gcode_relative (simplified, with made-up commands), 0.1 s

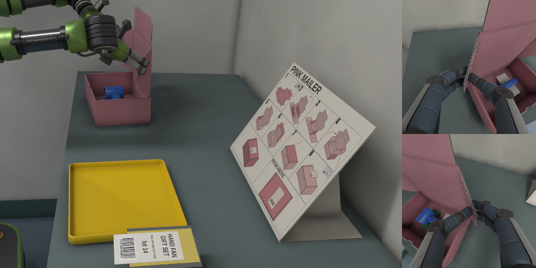R 610 -151 196, 72 38 -58, 47 -88 0, 0, tips 0 -1 142, 12 10 147, -12 16 144. L 612 152 196, 71 -40 -58, -49 -87 0, 0, tips 0 5 142, 12 -8 146, -12 -12 145. Base. Camera 312 -1374 584, 35 84 -43, 93 -35 9

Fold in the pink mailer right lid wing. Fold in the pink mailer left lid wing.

T1 G91 G1 X-2.5 Y9.1 Z-0.3 A0.1 B-0.1 C-3.0 S0.0
T1 M100 (middle) 0.0 0.9 0.5
T2 G91 G1 X-2.6 Y-8.5 Z-0.3 A0.1 B-0.3 C3.0 S0.0
T2 M100 (index) 0.0 1.0 -0.4
